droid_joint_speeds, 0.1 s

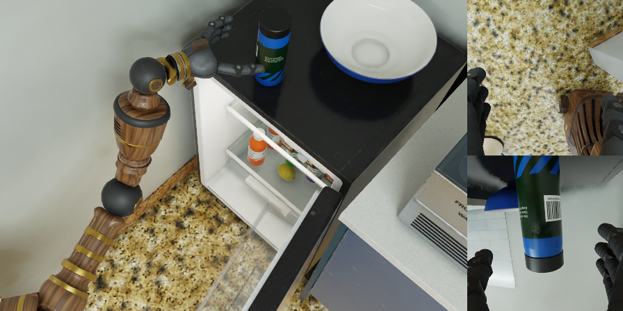R joints 94 38 62 -32 -81 -79, 554 -785 793, 34 -91 -22, 94 35 0, 121, tips 0 -72 146, 23 67 147, 0 66 147, -23 70 147. L joints -2 147 114 -36 67 -76, 434 371 451, 0 0 -100, 0 -100 0, 126, tips 0 76 145, 23 -74 147, 0 -74 147, -23 -74 147. Torso joints 199. Camera -207 -602 1751, 45 -11 -88, -19 -98 2

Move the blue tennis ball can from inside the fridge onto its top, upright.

[-0.14, -0.08, 0.44, -0.03, -0.33, -0.08, 0.00, 0.000, 0.000, 0.000, 0.000, 0.000, 0.000, 0.000, 0.000, 0.000, 0.000, 0.000, 0.000, 0.00, 0.00, 0.00, 0.00, 0.00, 0.00, 0.00, 0.000, 0.000, 0.000, 0.000, 0.000, 0.000, 0.000, 0.000, 0.000, 0.000, 0.000, 0.000, 0.000]
